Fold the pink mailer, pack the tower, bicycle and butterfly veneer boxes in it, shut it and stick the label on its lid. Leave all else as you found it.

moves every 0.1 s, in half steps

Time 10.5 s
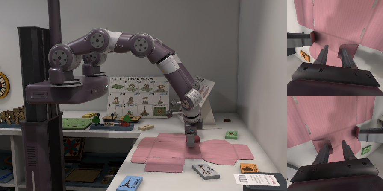C508 R549597568508586550515449585044e499494545 L554596598491586450515551585043e513494635

R503532528515500498500 L491534471485500502500
R501534519507500498500 L494534482491500502500
R499530512502500499500 L494528490
R498522508 L497522495
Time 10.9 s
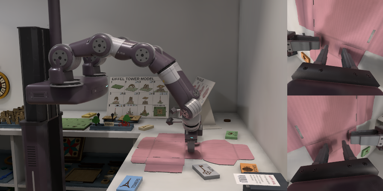C508 R550605573509582556514443581044e500503546 L553604593489582444514557581043e513504635

R497510503 L499512498
R498502501 L498502499
R497484495 L498484506
R495462488498500501500 L501464513502500499500
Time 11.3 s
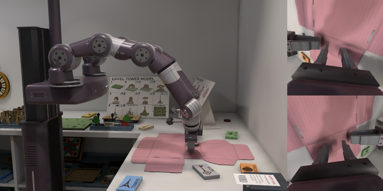C508 R550603572509582556514443581044e500502546 L553602594490582444514557581043e513504635

R491444471485500502500 L503444530516500496500
R485438453470500505500 L502438548530500495500
R469442430459500506500 L494440577541500494500
R449452412452500508500 L481450598546500491500
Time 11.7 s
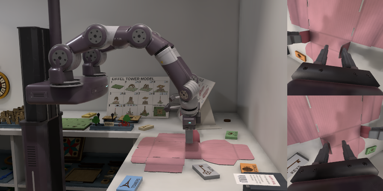C508 R546592562507592540515460590044e497485546 L553591604493592461516540590043e511487635

R421474423461500508500 L449474598539500494500
R397496444472500505500 L421496587530500495500
R387512458479500503500 L406512577523500498500
R382520467482500504500 L399520569517500498500
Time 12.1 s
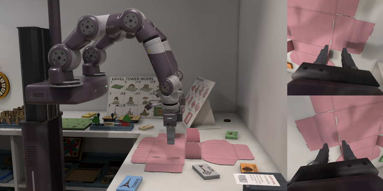C508 R526590549504598518516482597044e491472545 L539589623497598482517518597043e505473639

R384528478486500505500 L397528560513500499500
R388536487489500503500 L396534551511500499500
R395544497 L401542538508500500500
R408544505 L411544524
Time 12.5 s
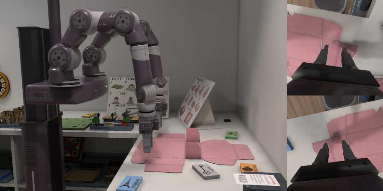C508 R500599547502599511517489598044e484472544 L515598634498599489517511598043e499472642

R439530505 L438530515
R466514504 L469514508
R487506503 L487506503
R496502501
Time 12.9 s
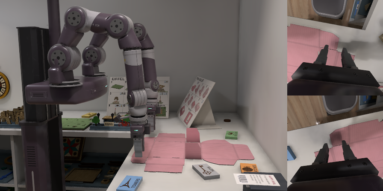C508 R494602547502599510517490598044e479476545 L509601636498599490517511598043e494476643

hold
hold
R497520503 L493518494
R498542506501498498500 L489540487500498500500
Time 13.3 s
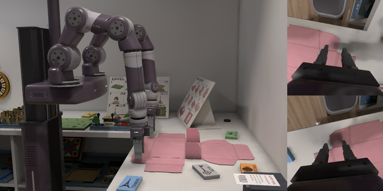C508 R494605548501599510517490598044e479478545 L508604635498599490517510598043e494478643

R500538506 L490538489
R499524504 L495524495501498498500
R497516503 L497516497
R499510502 L499512498
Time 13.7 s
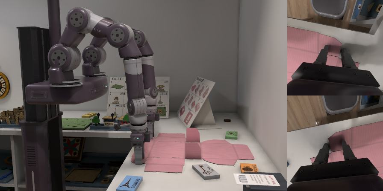C508 R494610548502599510516490598044e479484546 L507610634499600490516510598043e493484641

R500508508 L498506493
R501508513 L497504487
R500506515 L498502485
R502504517 L501500490
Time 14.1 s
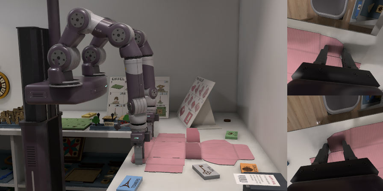C508 R494610549502600508516492598045e480484547 L507610632499600491516509598044e494485639

R500498515 L502494494
R501490511 L501486496
R501480511 L500478494
R501472511 L496470491
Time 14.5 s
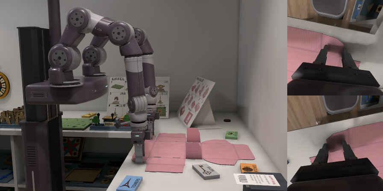C508 R494609550502600508516491598046e479483548 L507608632499600491516509598045e493482639

R500468515 L495468486
R499468518 L496468482
R503470521 L495470478
R501478519 L497478481
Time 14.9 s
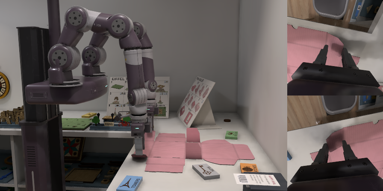C508 R495602552502600508516491598046e479476550 L507601630499600492516508598045e493475637

R499506496 L500508506
R495538470 L505538530
R496546474506500500500 L506546526493500502500
R498538491509500498500 L502538509491500502500
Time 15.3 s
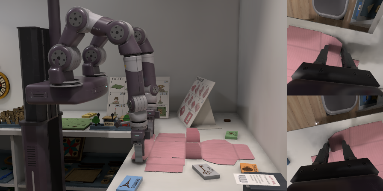C508 R494609549502599512516488598044e479482546 L508608633498599488516512598043e493481641

R500520508 L495522495
R500504515 L493502486
R500490515502500499500 L497486487498500499500
R501476513504500499500 L499474487494500500500
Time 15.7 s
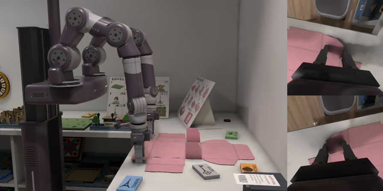C508 R494608551503599514516486598046e477484546 L507607631498599486516514598045e492483641

R502466517511500499500 L496466484489500501500
R502460523515500498500 L495460478485500502500
R502456532519500497500 L494458469482500504500e486472505
R503456538519498497500 L493458465481502503500
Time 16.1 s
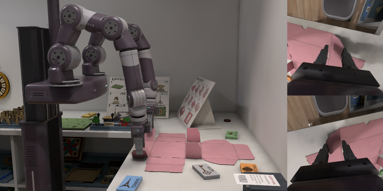C508 R495601555504597522516478596044e474478546 L506600627497597478515522596044e489477642

R507458545519498497500 L493460457479502503500
R505464551521500497500 L490466452479500503500
R505476551521500497500e494496507 L488476449481500503500
R506488549519500497500e504504509 L488488449481500503500
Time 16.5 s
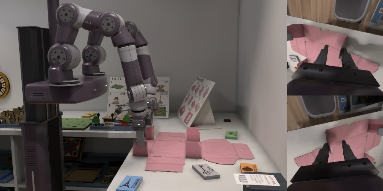C508 R497594566506593537515462591044e471474548 L504593616494593463515538591043e484474642

R508502550521500497500 L492502450479500503500
R507512551524500496500 L492512450476500504500
R505522545524500496500 L491522454476500504500
R503528538522500495500e507530498 L491530463479500503500e520546495
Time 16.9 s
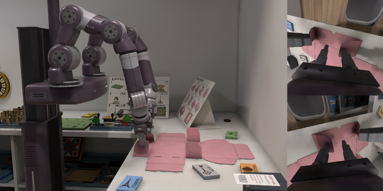C508 R499597577508585552514447584044e472481550 L503597605492585448513553584043e484481640

R503532528516500496500 L493534473485500502500
R503534519509500498500 L494534482
R499530512 L495528488498500499500
R498522508 L495522495
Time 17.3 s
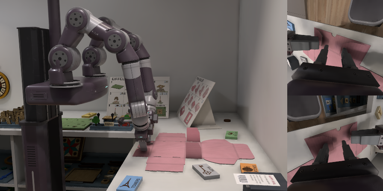C508 R499604581509582557513443581044e475489550 L502603601491582444513557581043e487489638

R497512503 L498512499
R498502499e492506500 L499504502e504508501
R497484495e490504499 L498486506e505486503
R495464486498500501500 L501464513502500501500
